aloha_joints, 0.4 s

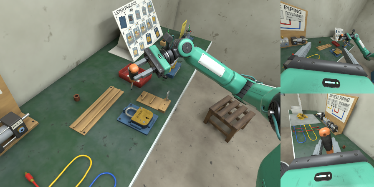R joints -12 54 32 120 102 -55 127, 517 -416 246, 73 63 -28, 68 -65 33, 32. L joints 26 16 -7 133 -109 69 -6, 506 68 316, 42 -90 -7, -89 -43 15, 110. Torso joints 592. Base. Camera 410 115 675, 10 -71 -70, -98 -21 7
[0.449, 0.282, -0.129, 2.315, -1.902, 1.209, -0.102, 1.00, -0.214, 0.951, 0.558, 2.100, 1.785, -0.953, 2.212, 0.29, 0.592, 0.000, 0.000, 0.000]

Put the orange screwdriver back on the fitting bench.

[0.449, 0.283, -0.129, 2.316, -1.901, 1.209, -0.102, 1.00, 0.076, 1.174, 0.156, 2.047, 1.637, -0.928, 1.872, 0.00, 0.592, 0.000, 0.000, 0.000]
